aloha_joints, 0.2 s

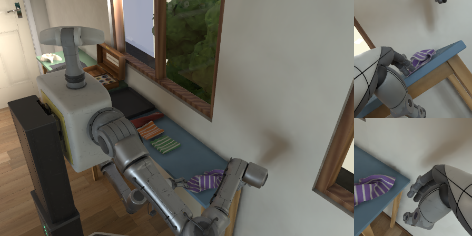R joints 5 62 -12 113 72 -55 16, 546 -396 152, -9 33 -94, 96 26 0, 32, tips 15 27 134, 26 75 135, 7 75 135, -11 43 71. L joints 13 -2 -88 65 -71 -80 112, 410 -157 -20, 70 -5 -72, -71 5 -70, 79, tips 11 -4 134, 26 -99 135, 6 -99 135, -11 -43 72. Torso joints 812. Base. Camera -281 -977 1137, 52 65 -56, 79 -61 3
[0.235, -0.028, -1.539, 1.130, -1.241, -1.388, 1.958, 0.76, 0.011, -0.004, 0.134, 0.026, -0.099, 0.135, 0.006, -0.099, 0.135, -0.011, -0.043, 0.072, 0.084, 1.081, -0.205, 1.968, 1.258, -0.959, 0.273, 0.31, 0.015, 0.027, 0.134, 0.026, 0.075, 0.135, 0.007, 0.075, 0.135, -0.011, 0.043, 0.071, 0.812, 0.000, 0.000, 0.000]

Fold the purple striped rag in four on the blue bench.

[0.234, -0.024, -1.534, 1.150, -1.233, -1.386, 1.939, 0.74, 0.011, -0.003, 0.134, 0.025, -0.096, 0.136, 0.006, -0.096, 0.136, -0.011, -0.043, 0.072, 0.084, 1.082, -0.205, 1.968, 1.258, -0.959, 0.274, 0.31, 0.015, 0.027, 0.134, 0.026, 0.075, 0.135, 0.007, 0.075, 0.135, -0.011, 0.044, 0.072, 0.812, 0.000, 0.000, 0.000]
